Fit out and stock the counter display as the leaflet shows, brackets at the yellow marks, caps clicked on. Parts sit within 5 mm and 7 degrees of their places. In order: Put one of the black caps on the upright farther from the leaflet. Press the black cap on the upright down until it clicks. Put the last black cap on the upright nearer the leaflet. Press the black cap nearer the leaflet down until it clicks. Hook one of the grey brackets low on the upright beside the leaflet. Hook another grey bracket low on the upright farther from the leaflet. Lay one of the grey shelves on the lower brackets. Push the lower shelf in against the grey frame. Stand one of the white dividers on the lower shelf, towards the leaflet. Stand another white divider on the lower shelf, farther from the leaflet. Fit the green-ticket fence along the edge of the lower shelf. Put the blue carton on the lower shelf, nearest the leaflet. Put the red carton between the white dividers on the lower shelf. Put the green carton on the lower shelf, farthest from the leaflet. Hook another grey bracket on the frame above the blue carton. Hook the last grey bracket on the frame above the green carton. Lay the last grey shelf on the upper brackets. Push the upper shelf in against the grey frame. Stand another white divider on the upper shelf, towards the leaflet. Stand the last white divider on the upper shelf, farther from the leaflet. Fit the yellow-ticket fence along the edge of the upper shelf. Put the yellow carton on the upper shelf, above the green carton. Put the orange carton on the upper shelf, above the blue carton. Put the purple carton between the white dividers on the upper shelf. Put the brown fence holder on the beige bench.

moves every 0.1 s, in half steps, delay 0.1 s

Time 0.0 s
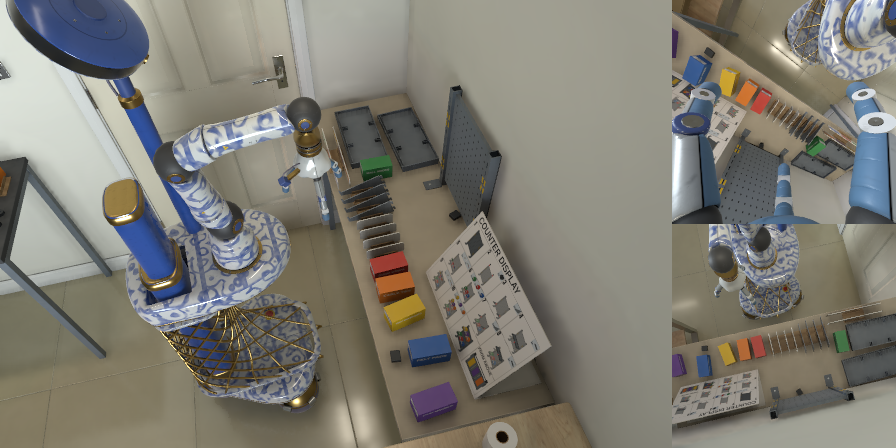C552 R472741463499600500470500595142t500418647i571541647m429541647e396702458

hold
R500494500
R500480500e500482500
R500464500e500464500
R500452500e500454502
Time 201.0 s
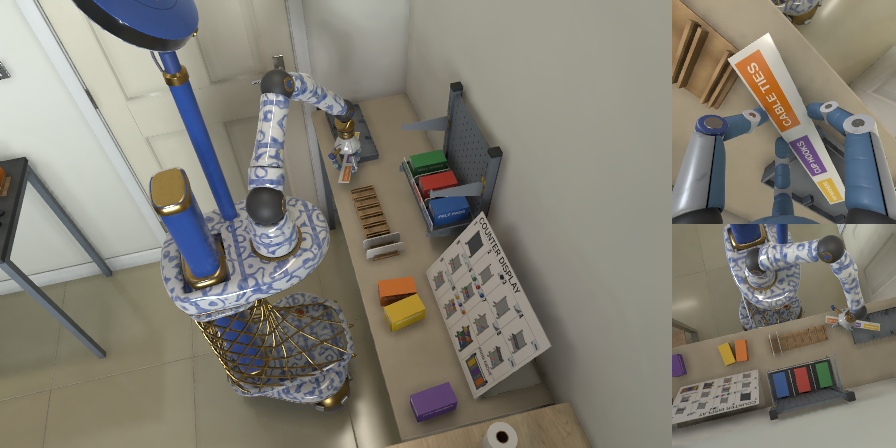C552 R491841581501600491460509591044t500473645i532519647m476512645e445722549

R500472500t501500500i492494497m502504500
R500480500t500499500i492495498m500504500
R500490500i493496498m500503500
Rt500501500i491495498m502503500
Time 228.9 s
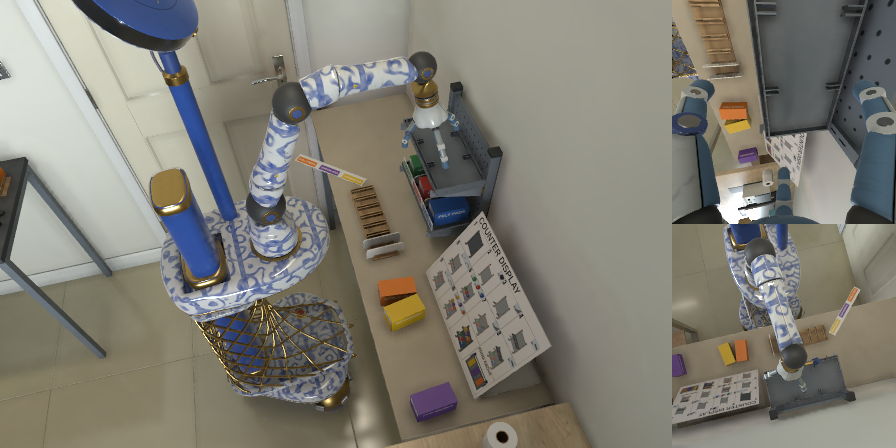C552 R554750509520598493593479469142t500413644i575543644m425543644e464690490

hold
hold
hold
R490506494500492500500t500506503i498499502m503499502
R476512488498484500500t500512503i493496503m508496503
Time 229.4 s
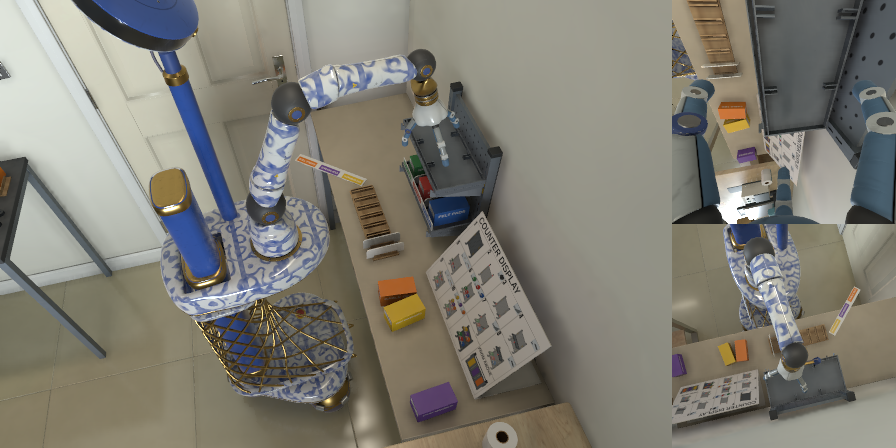C552 R554749509520598493593479469142t500413644i575543644m425543644e464690489

R462516483496474502500t500513502i490495503m510494503
R452520479494468504500i490495501m509495501
R446524477494464504500i491494500m510494500
R444524477494464504500t500502500i490494500m510494500
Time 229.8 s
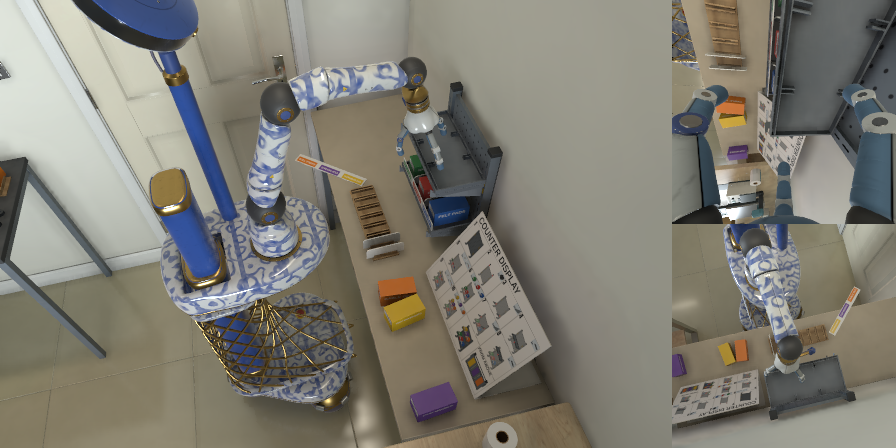C552 R547753506520598494597479486134t500426647i566538647m434538647e456688486

R444524475494462504500t500507500i490494500m510494500
R444524475494462504500t500508500i490494500m510494500
R444526475494462506500t500508500i490494500m510494500
R444526477494462506500t500507500i490494500m510494500
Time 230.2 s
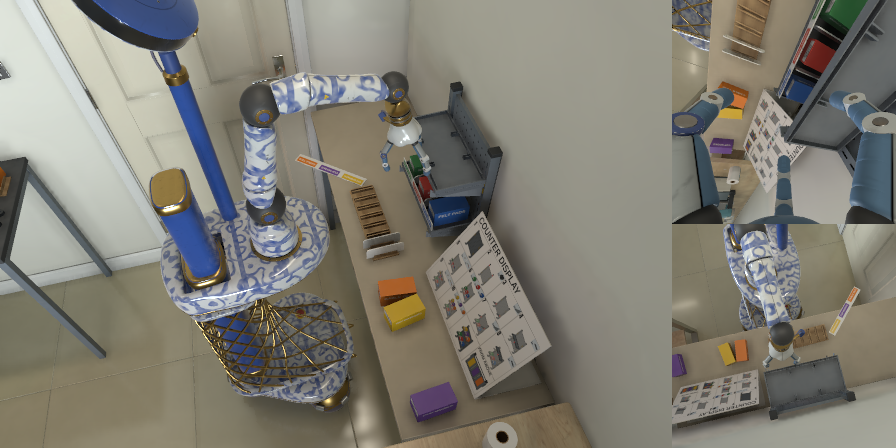C552 R535758501519598496597481513111t500433647i554531647m447531647e445685482

R446526477494462504500t500507500i489494500m510494500
R448526477494462504500t500508500i490494500m510494500
R452530477494462504500t500509500i490494500m510494500
R460536481494462506500t500509500i490494500m511494500
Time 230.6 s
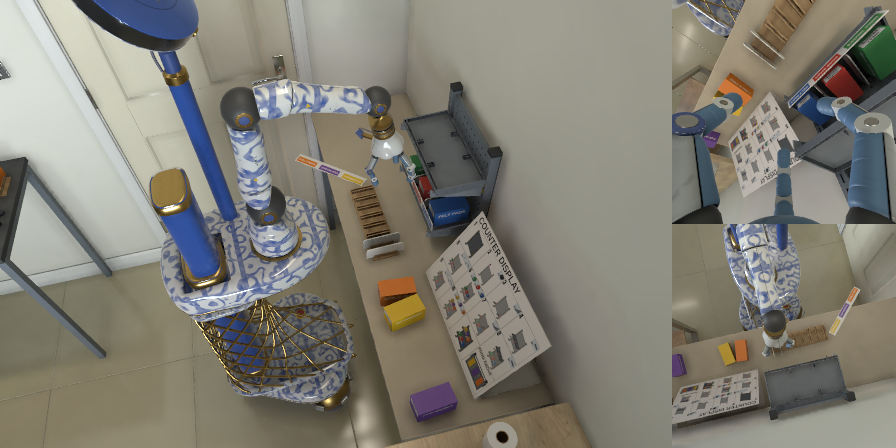C552 R523764496518598497590485541086t500442647i541524647m458524647e435684480

R468542483494462506500t500509500i490494500m511494500
R474546486494462504500t500510500i489494500m511494500
R482552488496462502500t500512500i489494500m511494500
R488556490496462504500t500512500i489494500m511494500
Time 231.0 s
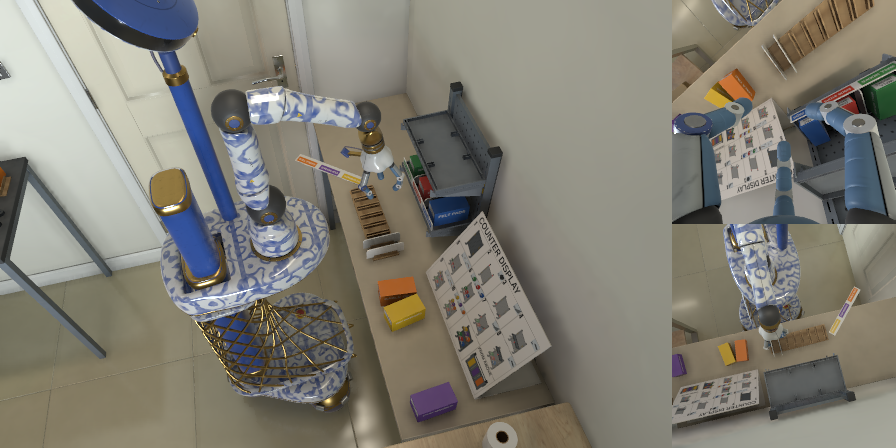C552 R516772493515599498576490564060t500453647i530517647m471517647e431684478

R496560494496462504500t500513500i489494500m510494500
R502564496496462502500t500513500i495497500m505497500
R502566496496462502500t500513500i495497500m504498500
R502566496496462502500t500510499i499499499
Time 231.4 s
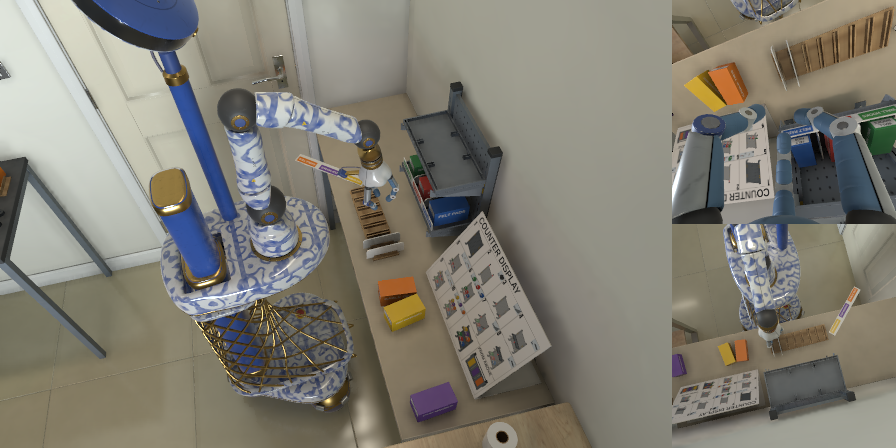C552 R514785491513599500555493583032t500469647i518510647m482510647e436684479

R504566496496462502500t500508497i488493495m512493495
R504568496496462502500t500503500i499499500m501499500
R506566496496462502500t500503499i497498499m504498498
R506566496496462500500t500511496i490494494m511494493
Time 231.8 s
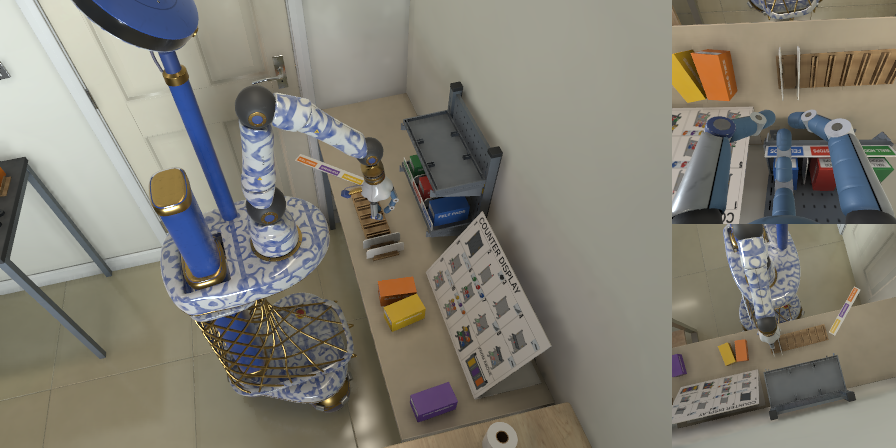C552 R515799490511599500530496595014t500480645i511506645m489506645e446685481

R504566496498460500500t500500501i502501501m498501501
R504566496498460500500t500498502i505503503m494503503
R504566496498462502500i508505504
R504566496496464502500t500499501
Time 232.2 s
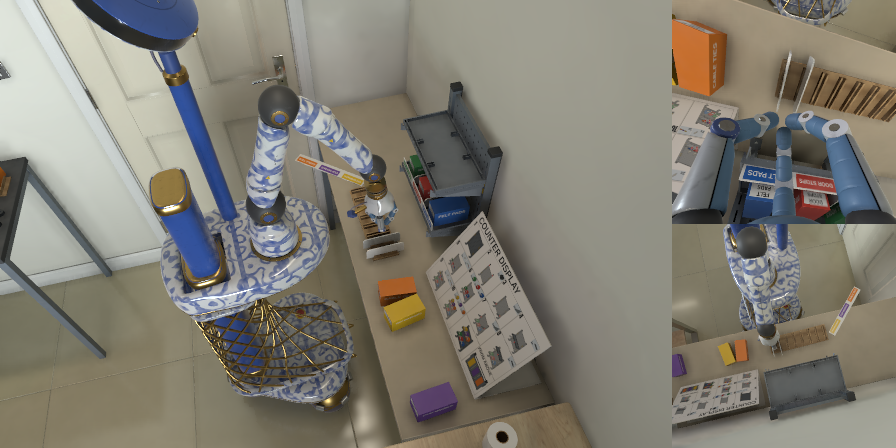C552 R516813490510599502502498600012t500483646i512506645m489506645e458688484

R504570498498468500500
R502570498498474500500
R500558498
R500542500500496500500
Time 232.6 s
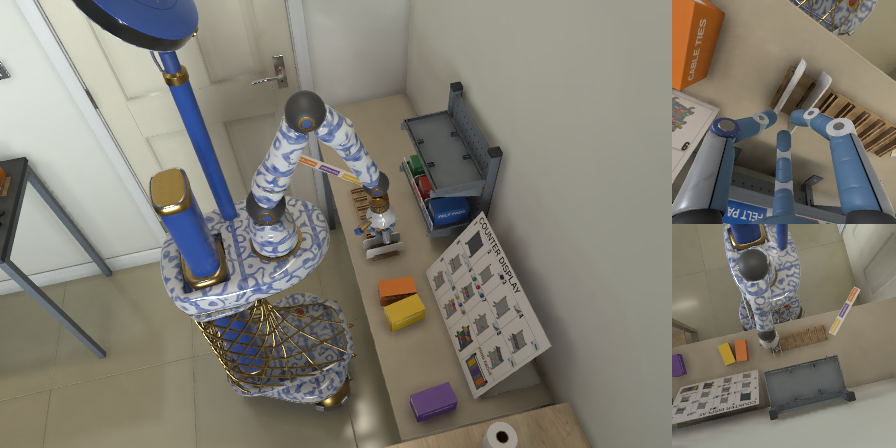C552 R516829489508600502477500597019t500482647i516509647m485509647e476695484

R500522500
hold
hold
hold
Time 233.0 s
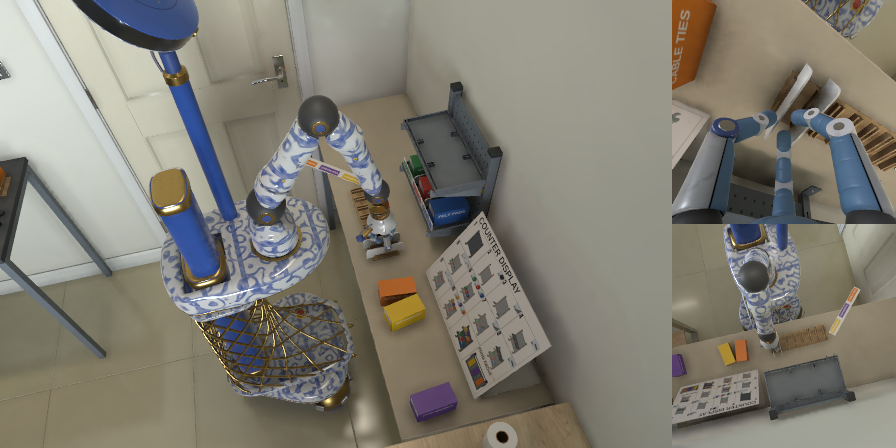C552 R517834489508600502477500597019t500482647i516509647m485509647e478697484

hold
R498512500
R496526502
R496534502
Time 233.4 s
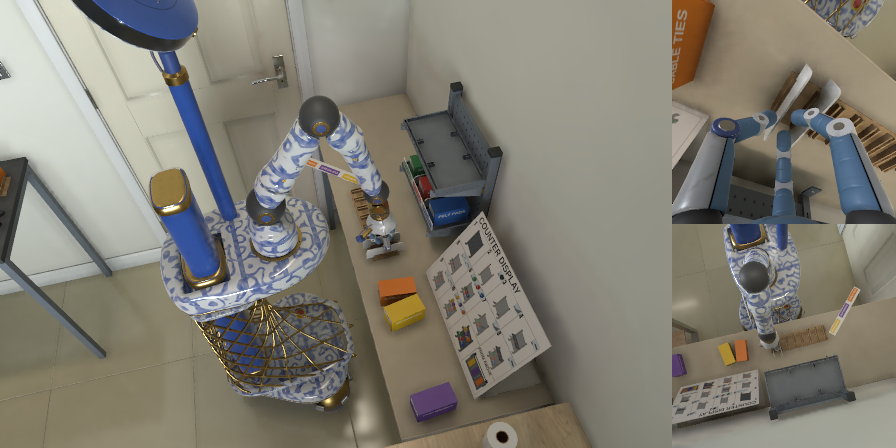C552 R516835489508600502477500597019t500482647i516509647m485509647e479697484

R498532502
R500528500
R500522500
R500512500
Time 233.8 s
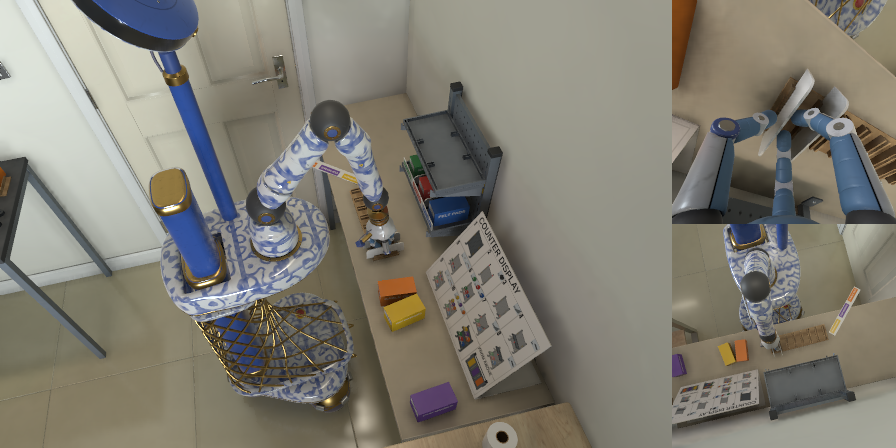C552 R516842489508600502477500597019t500482647i516509647m485509647e485702485

hold
hold
Rt500503500i497499500m503499500
Rt500506500i495498500m505498500
Rm505497500
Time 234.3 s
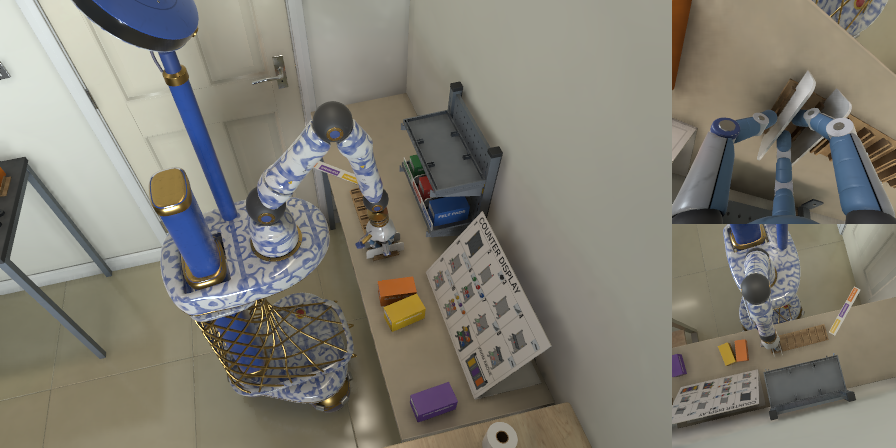C552 R516843489508600502477500597019t500483647i515509647m485508647e487703485

Rt500506500i495497500m505497500
Rt500506500i495497500m505497500
Rt500506500i495497500m505497500
Rt500500499i499499499m506496499
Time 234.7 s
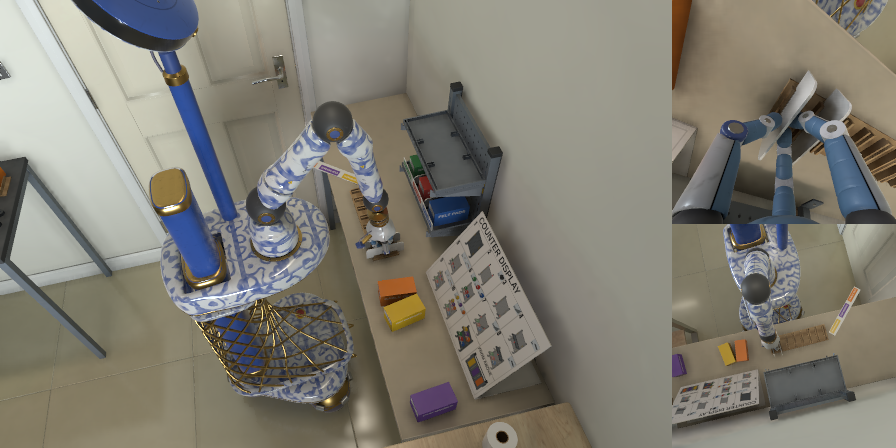C552 R516843489508600502477500597006t500489647i510506647m491506647e487703485

Rt500506497i494496496m506495496
Rt500515491i485490489m515490488
Rt500523486i477486482m522486481
R500496500t500523485i477485481m523485480
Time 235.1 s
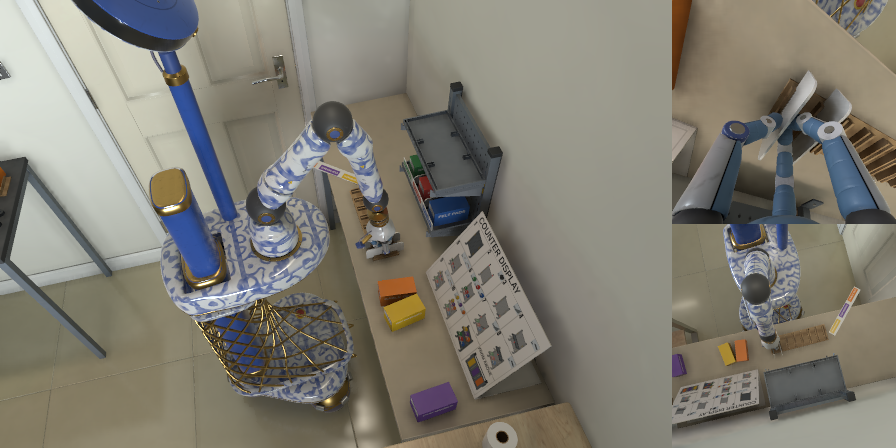C552 R516843489508600502477500597001t500490647i507505646m494505647e487703485

R500480500t500522486i478485482
R500462500i478485483m522484482
R500442502t500521487
R500426506
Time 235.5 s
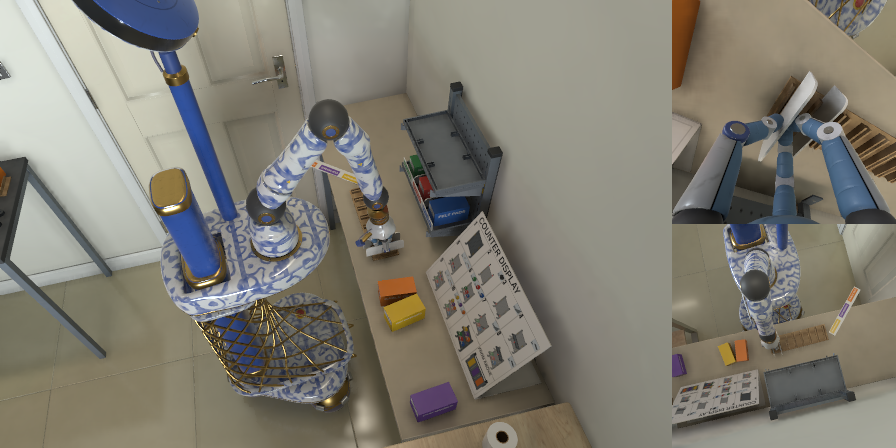C552 R516839489508600502477500597000t500492646i506505645m495505646e483700485

R502408512
R504394518
R506390522500502502500
R508388522
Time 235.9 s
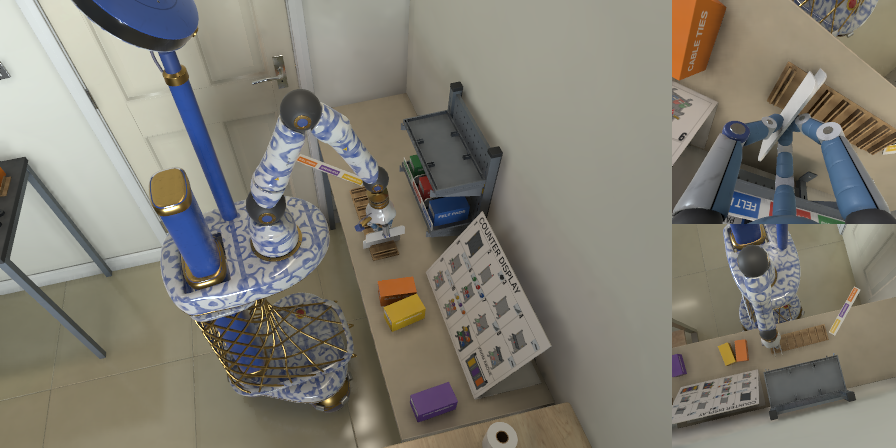C552 R516820492508600502477500597000t500491646i506504645m495504646e466691484

R508388522500500504500i479484483m521483481
R506388522
R506388522500500504500
R506388522
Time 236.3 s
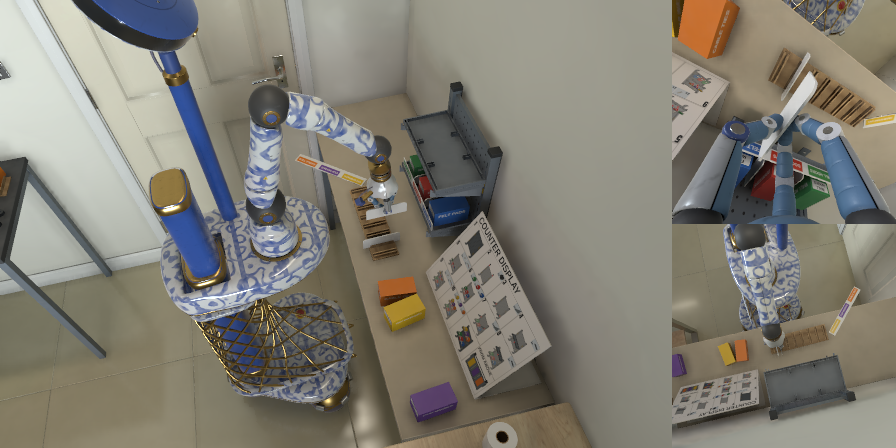C552 R518797496507600502478500597000t500491646i506504645m495504646e450686482

R508388522
R508388522500502502500
R514390524498502504500
R524394526t500522486i480484483
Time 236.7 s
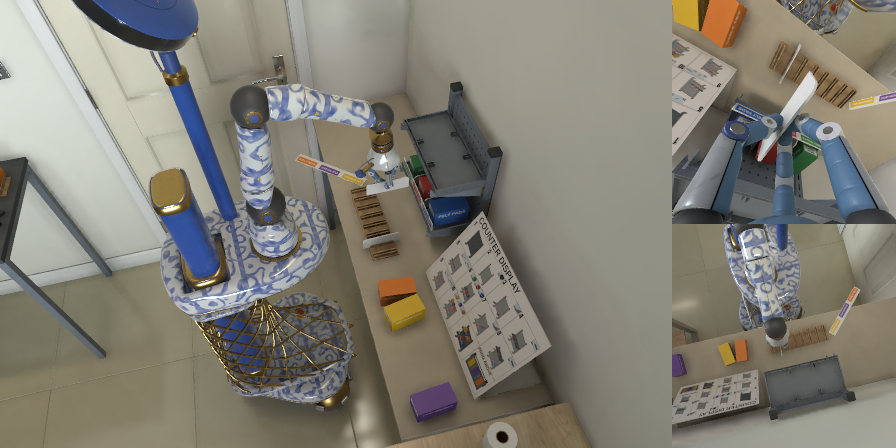C552 R519774500506600502478500598000t500491646i506504645m495504646e441685481

R544406527500500504500
R567422529
R591448530500500504500
R605472528i481483483m520482481
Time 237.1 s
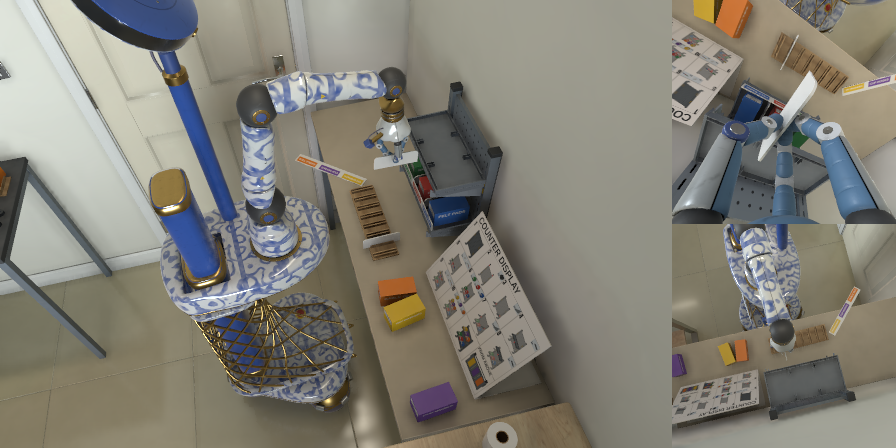C552 R527754506504600501479500598000t500491646i506504645m495504646e447685483

R612490526
R612500524500502500500e613548536
R604514522
R586526518500500500500
